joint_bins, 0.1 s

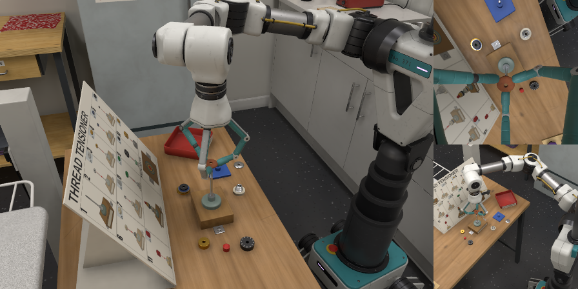R joints 107 25 -92 77 -81 95 120, 603 -36 118, 0 0 -100, -37 93 0, 24, tips 0 -18 166, 16 9 166, -16 9 166. Torso joints 271. Camera 867 518 640, -36 -73 -58, -90 44 1

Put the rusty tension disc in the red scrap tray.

128 137 128 135 128 128 132 13 128 128 128 128 128 128 128 128 128 128
